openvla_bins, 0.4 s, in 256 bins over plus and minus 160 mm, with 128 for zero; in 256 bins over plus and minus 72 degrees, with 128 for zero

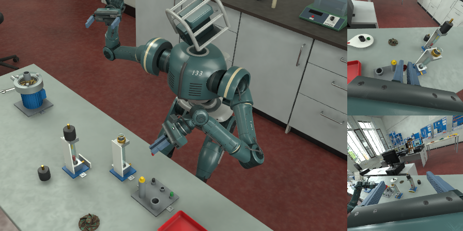R -321 -395 1616, -23 66 -72, -97 -10 23, 110. L -73 123 1364, -79 60 11, -35 -59 73, 11. Base. Camera 1151, 5 -79 -62

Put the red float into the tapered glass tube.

128 128 128 128 128 128 255 72 86 138 127 131 131 0 128 128 128
